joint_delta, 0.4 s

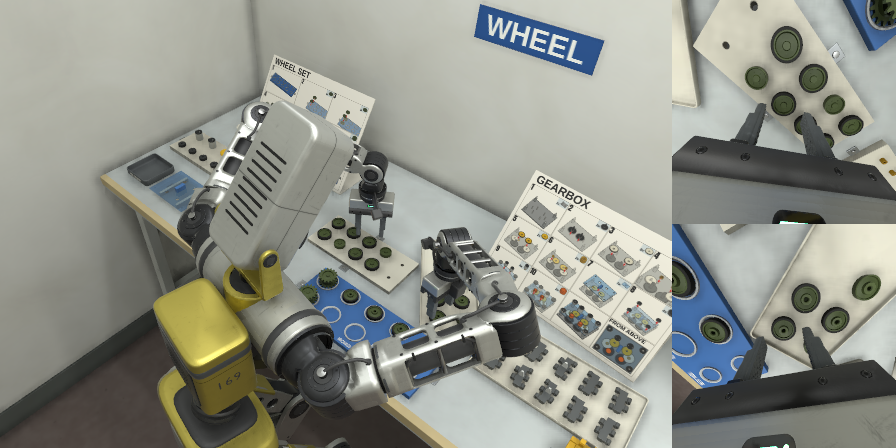R joints 109 27 -118 97 -74 70 -29, 450 -104 52, 0 0 -100, 100 4 0, 51. L joints 112 37 -121 95 107 -71 96, 472 183 64, 0 0 -100, -71 71 0, 49. Torso joints 320. Base. Camera -215 -588 1045, 44 59 -68, 80 -59 0

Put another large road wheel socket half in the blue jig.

R491499495502490491505500 B500500500
